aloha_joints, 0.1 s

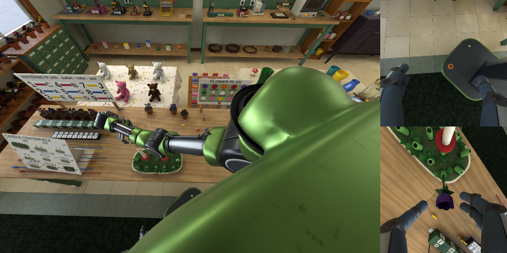R joints -24 44 47 -32 -102 -82, 659 -21 1043, -12 10 -99, -17 98 12, 62, tips 0 -40 145, 12 39 147, -12 39 147. L joints 68 -14 56 0 -87 -41, 160 231 705, 30 -34 -89, -78 -62 -3, 126, tips 0 75 145, 12 -74 147, -12 -74 147. Torso joints 816. Base. Head -42 57. Camera 110 -52 1810, 39 -36 -85, -67 -75 1
[1.187, -0.245, 0.969, 0.005, -1.518, -0.709, 1.00, 0.000, 0.075, 0.145, 0.012, -0.074, 0.147, -0.012, -0.074, 0.147, -0.413, 0.759, 0.824, -0.564, -1.782, -1.436, 0.49, 0.000, -0.040, 0.145, 0.012, 0.039, 0.147, -0.012, 0.039, 0.147, 0.816, 0.000, 0.000, 0.000, -0.729, 1.000]

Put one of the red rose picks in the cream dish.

[1.189, -0.247, 0.971, 0.004, -1.519, -0.711, 1.00, 0.000, 0.075, 0.145, 0.012, -0.074, 0.147, -0.012, -0.074, 0.147, -0.383, 0.666, 1.082, -0.601, -1.869, -1.506, 0.49, 0.000, -0.040, 0.145, 0.012, 0.039, 0.147, -0.012, 0.039, 0.147, 0.816, 0.000, 0.000, 0.000, -0.728, 1.000]
